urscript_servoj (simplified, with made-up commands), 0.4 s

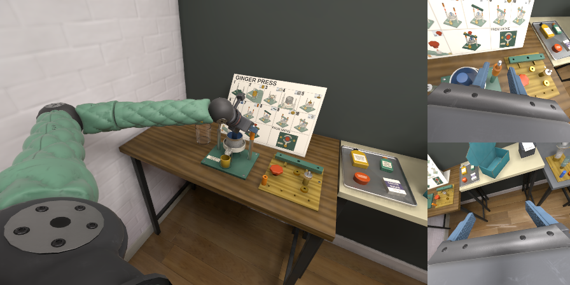R joints -19 62 66 137 -90 90 16, 463 -550 417, 74 20 -64, 21 -98 -6, 110. L joints 58 77 -63 122 -132 48 45, 762 404 187, 77 -17 -62, -22 -98 0, 40. Torso joints 725. Base. Head 41 35. Camera 123 57 614, 62 53 -58, 65 -76 0
right: servoj([-0.3296, 1.0863, 1.1441, 2.3925, -1.5635, 1.5702, 0.2768])
right: rq_move(0)
left: servoj([1.0184, 1.3363, -1.0993, 2.1370, -2.3043, 0.8405, 0.7821])
left: rq_move(161)
set_torso([0.725])
set_base([0.000, 0.000, 0.0000])
set_head([0.7112, 0.6114])

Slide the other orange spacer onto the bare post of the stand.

left: servoj([1.0280, 1.3833, -1.1078, 2.1536, -2.0862, 0.7205, 0.5027])
set_base([0.000, 0.000, 0.0002])
